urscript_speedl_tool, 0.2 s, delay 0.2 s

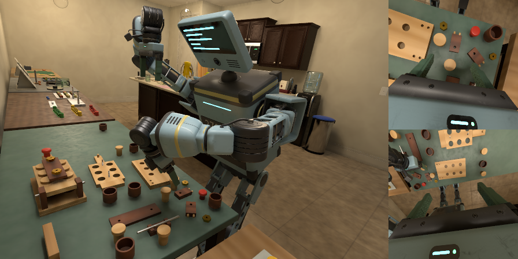R -170 76 859, 0 100 0, -65 0 76, 110. L -54 403 665, 37 88 30, 63 0 -77, 89. Base. Camera 512, 3 31 95, 100 -10 0

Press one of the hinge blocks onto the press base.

speedl(in_tool([0.000, 0.000, 0.000, 0.00, 0.00, 0.00]), a=5) # right
rq_move(0) # right
speedl(in_tool([-0.003, 0.006, 0.076, -0.01, 0.02, 0.01]), a=5) # left
rq_move(155) # left
set_base([0.000, 0.000, 0.00])
